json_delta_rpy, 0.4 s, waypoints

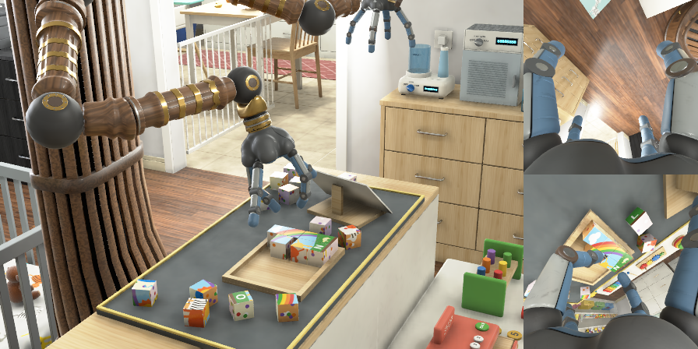R 626 -269 132, 35 -4 -94, 93 -10 35, 46, tips 0 -32 178, 146 0 157, -1 34 179, -144 0 159. L 574 755 290, 0 0 -100, 0 -100 0, 195, tips 0 110 179, 110 0 179, 0 -110 179, -110 0 179. Base. Camera 1180 -1656 801, -38 85 -37, 92 39 -4

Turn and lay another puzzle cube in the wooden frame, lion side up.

{"right": {"position": {"x": -37.0, "y": 110.7, "z": 41.8}, "rotation": {"roll": 0.4, "pitch": 5.7, "yaw": 1.3}, "thumb": {"thumb_x": 0.0, "thumb_y": -1.0, "thumb_z": 0.0}, "index": {"index_x": 0.1, "index_y": 0.0, "index_z": -0.1}, "middle": {"middle_x": 0.0, "middle_y": 0.1, "middle_z": 0.1}, "ring": {"ring_x": -1.9, "ring_y": 0.0, "ring_z": -1.4}}, "left": {"position": {"x": 0.2, "y": 0.9, "z": -1.0}, "rotation": {"roll": -0.1, "pitch": 0.1, "yaw": 0.0}}, "base": {"forward": 0.0, "left": 0.1, "turn_left": 0.0}}
